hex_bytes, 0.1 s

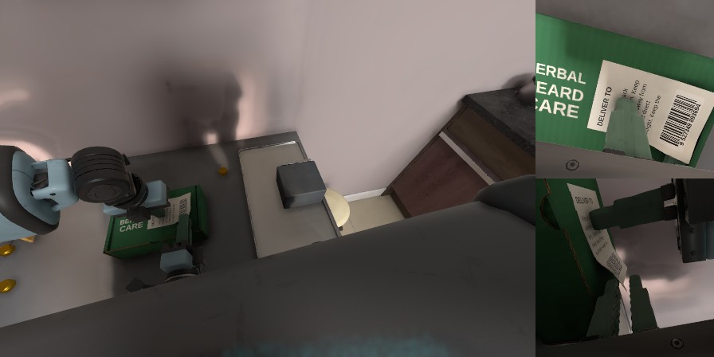R -202 462 189, -21 8 97, -1 -100 8, 12. L -278 472 218, -3 99 14, 97 0 25, 0. Base. Head -14 56. Camera 1354, 0 82 57, 100 0 0

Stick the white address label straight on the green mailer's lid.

7FC7E47B0800800800E40800800800800800800FFF800800800800800
